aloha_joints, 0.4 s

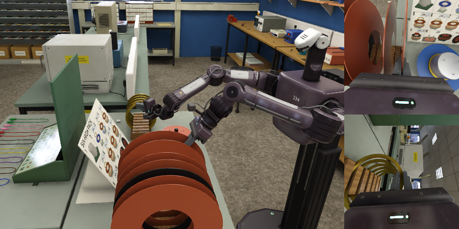R joints 97 29 -125 54 -57 -61 75, 744 -490 1019, 53 -84 -10, 14 -3 99, 9. L joints 108 31 -90 78 -70 -10 123, 699 124 1107, 62 -12 -78, -22 -97 -3, 2. Torso joints 687. Base. Camera 1021 968 1680, -28 -86 -44, -95 30 2
[1.892, 0.540, -1.579, 1.359, -1.226, -0.170, 2.148, 0.02, 1.691, 0.513, -2.185, 0.936, -0.987, -1.060, 1.303, 0.08, 0.687, 0.000, 0.000, 0.000]

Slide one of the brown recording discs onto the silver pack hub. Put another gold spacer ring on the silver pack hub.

[1.980, 0.503, -1.507, 1.267, -1.314, -0.101, 2.130, 0.00, 1.794, 0.571, -2.105, 1.024, -1.078, -1.046, 1.295, 0.00, 0.687, 0.000, 0.000, 0.000]
